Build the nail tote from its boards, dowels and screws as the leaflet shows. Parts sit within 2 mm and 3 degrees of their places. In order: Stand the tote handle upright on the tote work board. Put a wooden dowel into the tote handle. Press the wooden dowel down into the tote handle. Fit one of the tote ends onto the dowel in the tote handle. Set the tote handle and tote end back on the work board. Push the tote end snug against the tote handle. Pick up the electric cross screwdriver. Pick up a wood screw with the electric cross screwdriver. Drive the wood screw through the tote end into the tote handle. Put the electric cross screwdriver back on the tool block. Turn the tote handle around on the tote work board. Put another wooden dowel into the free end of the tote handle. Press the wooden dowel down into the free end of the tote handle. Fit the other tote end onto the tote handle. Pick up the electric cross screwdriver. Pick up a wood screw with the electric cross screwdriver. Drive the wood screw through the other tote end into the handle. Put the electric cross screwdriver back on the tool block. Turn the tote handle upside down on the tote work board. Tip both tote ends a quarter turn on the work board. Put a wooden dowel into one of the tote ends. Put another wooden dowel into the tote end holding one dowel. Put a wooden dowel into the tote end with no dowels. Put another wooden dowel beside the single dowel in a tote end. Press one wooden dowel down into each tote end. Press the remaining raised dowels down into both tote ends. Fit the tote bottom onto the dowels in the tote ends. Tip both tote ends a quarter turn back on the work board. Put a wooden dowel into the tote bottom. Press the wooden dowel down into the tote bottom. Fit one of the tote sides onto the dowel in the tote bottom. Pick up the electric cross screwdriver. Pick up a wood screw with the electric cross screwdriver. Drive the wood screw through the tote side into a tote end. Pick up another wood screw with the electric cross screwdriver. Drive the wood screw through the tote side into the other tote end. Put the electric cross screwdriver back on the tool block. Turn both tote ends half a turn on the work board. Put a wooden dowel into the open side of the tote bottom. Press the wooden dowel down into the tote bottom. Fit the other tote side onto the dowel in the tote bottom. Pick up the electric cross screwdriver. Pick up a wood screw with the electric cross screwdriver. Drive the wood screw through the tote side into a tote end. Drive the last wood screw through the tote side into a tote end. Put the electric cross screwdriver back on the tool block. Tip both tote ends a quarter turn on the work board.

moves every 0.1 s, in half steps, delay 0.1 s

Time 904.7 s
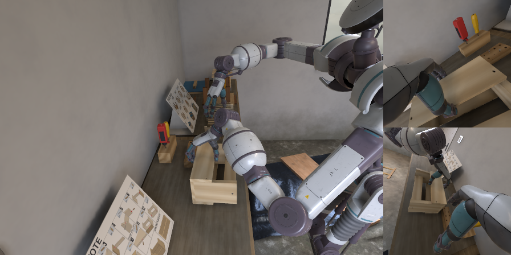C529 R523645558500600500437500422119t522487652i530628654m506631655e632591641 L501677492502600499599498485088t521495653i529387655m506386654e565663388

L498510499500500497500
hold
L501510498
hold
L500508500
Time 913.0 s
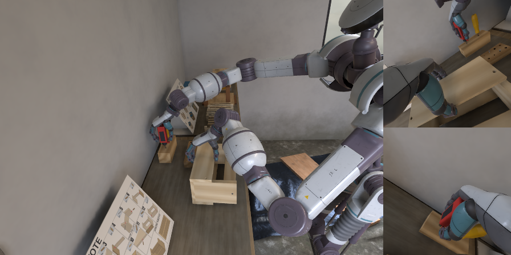C529 R445679550500600500400500508055t522519653i529593654m506594654e573608601 L501677492502600499599498485088t521495653i529387655m506386654e565663387

Rt500504500i500495500m500495500
Rt500504500i500495500m500495500
Rt500505500i500495500m500495500
Rt500505500i500495500m500495500
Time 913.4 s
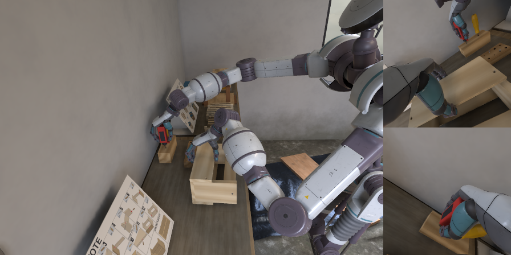C529 R445679550500600500400500508044t522523653i529587654m506588654e573608601 L501677492502600499599498485088t521495653i529387655m506386654e565663387

Rt500505500i501500500m500499500
Rt501513498i500491498m500496499
Rt502528493i500482495m500491497
Rt504539487i499473491m500486495
hold
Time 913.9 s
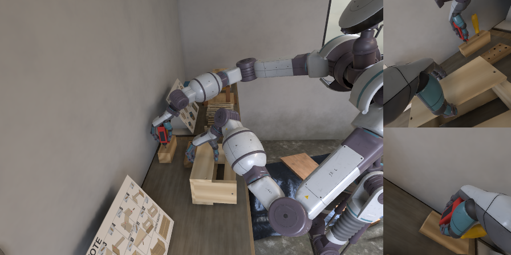C529 R445679550500600500400500508037t522528653i530585654m506586655e573608601 L501677492502600499599498485088t521495653i529387655m506386654e566663387

Rt504540486i500471490m501483494
hold
hold
Rm500484495
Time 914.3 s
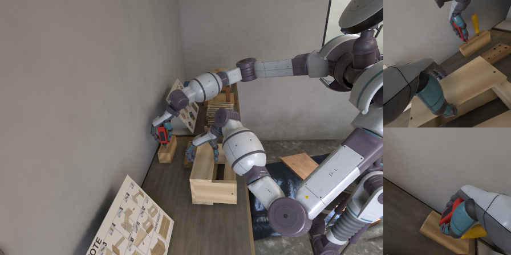C529 R445679550500600500400500508035t522529653i530584654m506585654e573608601 L501677492502600499599498485088t521495653i529387655m506386654e565663387

hold
hold
R498494499
R498484499 Lt503456495
R498466499e499478504
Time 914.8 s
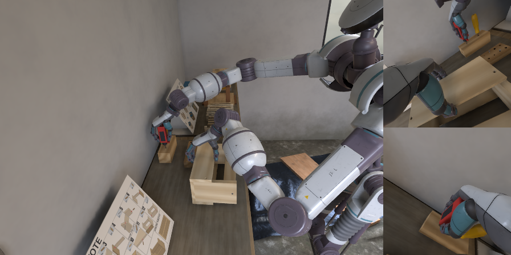C529 R445679550500600500400500508035t522529653i531584654m506585655e573608601 L501677492502600499599498485088t521495653i529387655m506386654e565663387

R498450499
R498434499
R500430500
R502434507
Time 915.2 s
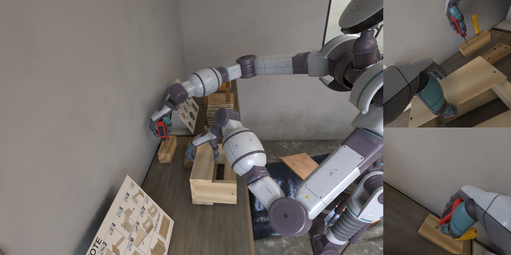C529 R445668550500600500400500508035t522529653i531584654m506585655e573604602 L501677492502600499599498485088t521495653i529387655m506386654e566663387

R504448514
R507472521e509482515
R507486521e510486513
R506498512
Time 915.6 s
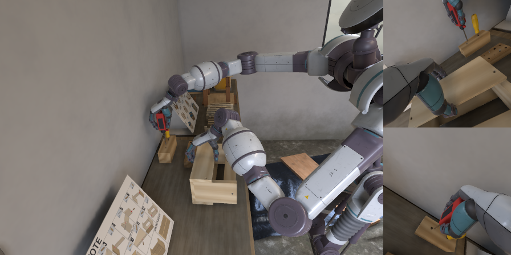C529 R446659553500600500400500508035t522529653i531584654m506585655e574599605 L501677492502600499599498485088t521495653i529387655m506386654e566663387

R502498504
hold
hold
R504490501
R512480502500498500500
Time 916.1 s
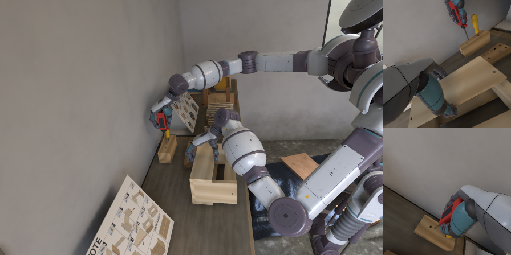C529 R446659554500600500400500508035t522529653i531584654m506585655e575598606 L501677492502600499599498485088t521495653i529387655m506386654e566663387

R533474504500496500500
R559476506500494500500
R588490509500492500500e562492560
R605504510498490499500e574496567
